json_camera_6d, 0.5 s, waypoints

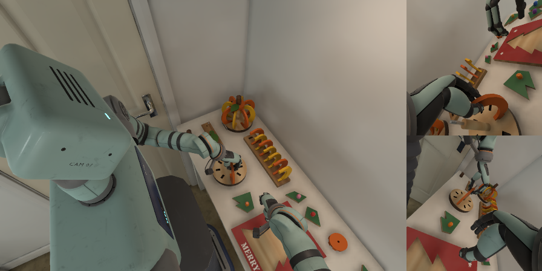R 213 258 763, 9 59 80, -7 -80 60, 42, tips 13 12 105, 18 66 105, 3 67 105. L 118 130 893, 9 59 80, -99 17 -1, 4, tips 12 -31 104, 20 -47 105, 5 -48 105. Base. Camera 936, -10 -59 -80
{"right": {"position": [0.213, 0.258, 0.763], "rotation": [-0.993, 0.112, 0.034, -0.069, -0.797, 0.600], "gripper": 0.042, "thumb": [0.013, 0.012, 0.105], "index": [0.018, 0.066, 0.105], "middle": [0.003, 0.067, 0.105]}, "left": {"position": [0.118, 0.130, 0.893], "rotation": [0.141, 0.793, -0.593, -0.986, 0.169, -0.008], "gripper": 0.004, "thumb": [0.012, -0.031, 0.104], "index": [0.020, -0.047, 0.105], "middle": [0.005, -0.048, 0.105]}, "base": [0.000, 0.000, 0.000]}

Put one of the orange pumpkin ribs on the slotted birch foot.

{"right": {"position": [0.212, 0.257, 0.763], "rotation": [-0.995, 0.100, 0.031, -0.062, -0.802, 0.594], "gripper": 0.042, "thumb": [0.013, 0.012, 0.105], "index": [0.018, 0.066, 0.105], "middle": [0.003, 0.067, 0.105]}, "left": {"position": [0.116, 0.133, 0.901], "rotation": [0.097, 0.781, -0.617, -0.988, 0.152, 0.038], "gripper": 0.000, "thumb": [0.014, -0.043, 0.100], "index": [0.019, -0.041, 0.103], "middle": [0.005, -0.043, 0.102]}, "base": [0.000, 0.000, 0.000]}
